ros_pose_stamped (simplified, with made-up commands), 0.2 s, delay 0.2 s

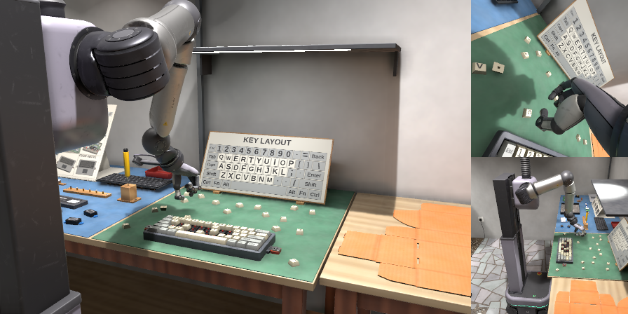R 442 -33 56, -2 -11 -99, 98 -22 0, 12, tips 14 22 91, 14 57 92, 6 36 63, -9 34 56. Base. Camera -497 -587 421, 89 39 -22, 40 -92 -1
pose: {position: {x: 0.4419, y: -0.0331, z: 0.0563}, orientation: {x: 0.780, y: 0.623, z: -0.043, w: 0.036}}
gripper: {position: 0.0121}
thumb: {thumb_x: 0.0139, thumb_y: 0.0219, thumb_z: 0.0913}
index: {index_x: 0.0142, index_y: 0.0566, index_z: 0.0918}
middle: {middle_x: 0.0056, middle_y: 0.0364, middle_z: 0.0628}
ring: {ring_x: -0.0086, ring_y: 0.0338, ring_z: 0.0557}
base: {forward: 0.0000, left: 0.0000, turn_left: 0.000}

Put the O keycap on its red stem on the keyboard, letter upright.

pose: {position: {x: 0.4634, y: 0.0317, z: 0.0487}, orientation: {x: 0.597, y: 0.773, z: -0.130, w: 0.174}}
gripper: {position: 0.0148}
thumb: {thumb_x: 0.0138, thumb_y: 0.0200, thumb_z: 0.0905}
index: {index_x: 0.0138, index_y: 0.0581, index_z: 0.0918}
middle: {middle_x: 0.0056, middle_y: 0.0364, middle_z: 0.0629}
ring: {ring_x: -0.0087, ring_y: 0.0338, ring_z: 0.0558}
base: {forward: 0.0000, left: 0.0002, turn_left: 0.000}
